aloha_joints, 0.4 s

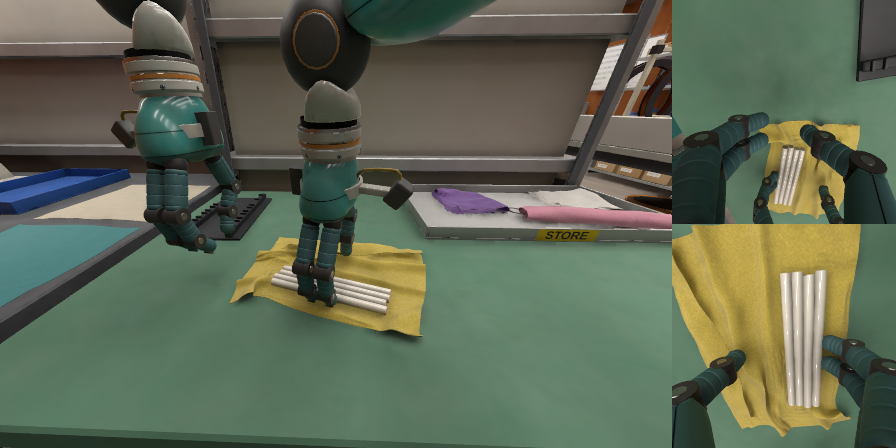R joints 105 29 -102 89 96 -64 -80, 459 1 23, 10 -3 -100, -93 35 -10, 76, tips 0 -47 145, 12 45 146, -12 46 147. L joints 109 55 -108 98 -70 61 41, 466 152 74, -2 -6 -100, 97 -26 0, 30, tips 0 25 146, 12 -23 147, -12 -23 147. Torso joints 484. Base. Head 0 26. Camera 200 0 212, 90 0 -44, 0 -100 0
[1.898, 0.959, -1.883, 1.718, -1.223, 1.067, 0.716, 0.24, 0.000, 0.025, 0.146, 0.012, -0.023, 0.147, -0.012, -0.023, 0.147, 1.839, 0.504, -1.782, 1.556, 1.670, -1.111, -1.392, 0.60, 0.000, -0.047, 0.145, 0.012, 0.045, 0.146, -0.012, 0.046, 0.147, 0.484, 0.000, 0.000, 0.000, -0.002, 0.451]

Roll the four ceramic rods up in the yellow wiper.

[1.898, 0.959, -1.883, 1.719, -1.223, 1.067, 0.716, 0.24, 0.000, 0.025, 0.146, 0.012, -0.023, 0.147, -0.012, -0.023, 0.147, 1.803, 0.508, -1.756, 1.485, 1.730, -1.132, -1.486, 0.60, 0.000, -0.047, 0.145, 0.012, 0.045, 0.146, -0.012, 0.045, 0.147, 0.484, 0.000, 0.000, 0.000, -0.003, 0.451]
